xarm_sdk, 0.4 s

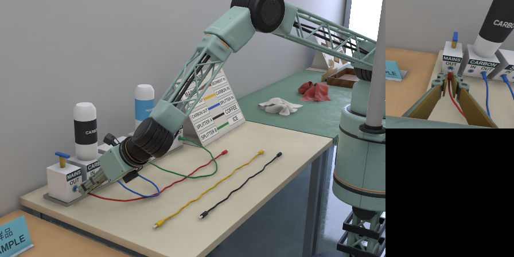R 656 884 71, 76 0 -64, 0 -100 0, 12. Camera -370 1886 748, 51 -80 -32, -84 -55 2
arm.set_servo_cartesian([656.5, 883.7, 71.5, 179.8, -49.8, 0.1])
arm.set_gripper_position(58)

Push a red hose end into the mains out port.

arm.set_servo_cartesian([659.8, 883.5, 71.7, 180.0, -49.8, 0.0])
arm.set_gripper_position(0)
